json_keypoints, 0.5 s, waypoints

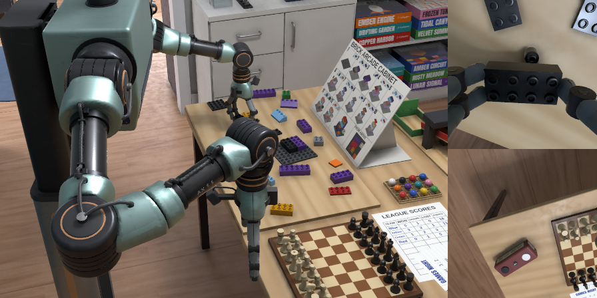R 350 -359 327, 0 0 -100, 0 100 0, 126, tips 0 -75 146, 12 74 147, -12 74 147. L 353 570 77, -1 0 -100, 67 -75 0, 57, tips 0 38 145, 12 -37 146, -12 -37 146. Base. Camera 318 -1230 1107, -2 84 -54, 100 0 -3
{"right": {"points": [350.0, -358.7, 447.4, 349.7, -431.7, 327.4, 349.7, -285.6, 327.4], "thumb": [0.0, -74.9, 145.6], "index": [11.5, 73.6, 146.7], "middle": [-11.5, 73.6, 146.7]}, "left": {"points": [353.5, 570.5, 197.4, 378.7, 541.3, 77.4, 327.0, 599.1, 77.5], "thumb": [0.0, 37.6, 144.9], "index": [11.5, -37.0, 146.3], "middle": [-11.5, -37.1, 146.3]}, "base": [0.0, 0.0, 0.000]}

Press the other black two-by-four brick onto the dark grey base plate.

{"right": {"points": [350.4, -358.9, 447.0, 349.9, -431.9, 327.0, 349.9, -285.8, 327.1]}, "left": {"points": [451.7, 471.2, 196.7, 465.4, 443.1, 76.7, 436.9, 499.2, 76.8], "thumb": [0.0, 11.8, 138.2], "index": [11.5, -16.1, 142.4], "middle": [-11.5, -16.7, 142.3]}}
